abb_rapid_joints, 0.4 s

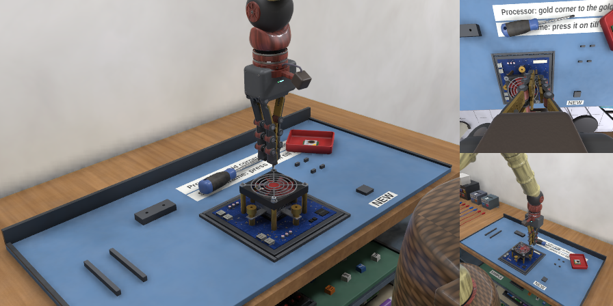R joints -11 12 36 99 0 33 -1, 528 101 122, 0 0 -100, 22 -98 0, 7. Torso joints 253. Camera -304 622 596, 80 -41 -43, -48 -88 -4
MoveAbsJ [-11.4,11.9,35.5,99.0,0.1,33.1,-1.4], vmax, fine, tool0;
g_MoveTo 7.4;
Set_torso [253.3];

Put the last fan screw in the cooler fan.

MoveAbsJ [-11.3,12.2,35.7,98.9,0.1,32.7,-1.5], vmax, fine, tool0;
g_MoveTo 0.0;
